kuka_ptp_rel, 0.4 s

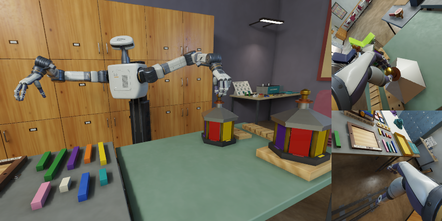R joints 94 57 -80 104 69 -77 47, 600 -270 283, 0 0 -100, 100 0 0, 96, tips 15 -12 123, 21 106 124, 4 106 125, -13 107 122, -28 104 102. L joints 56 130 -71 95 109 -44 2, 259 729 266, 0 0 -100, -83 -55 0, 22, tips 16 -29 124, 24 -66 125, 6 -66 125, -10 -40 60, -21 -40 54. Torso joints 649. Base. Camera 1164 759 368, -91 -35 -21, -35 94 -4

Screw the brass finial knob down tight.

R: PTP_REL {A1 0.02, A2 0.04, A3 0.01, A4 0.09, A5 0.00, A6 -0.03, A7 0.04}
L: PTP_REL {A1 14.64, A2 -11.14, A3 -1.54, A4 -19.95, A5 14.41, A6 -27.26, A7 -50.84}
L: GRIP(6.9)
L: SET_ring({ring_x 0.1, ring_y -0.8, ring_z -1.7})
L: SET_little({little_x -0.3, little_y -0.8, little_z -1.2})
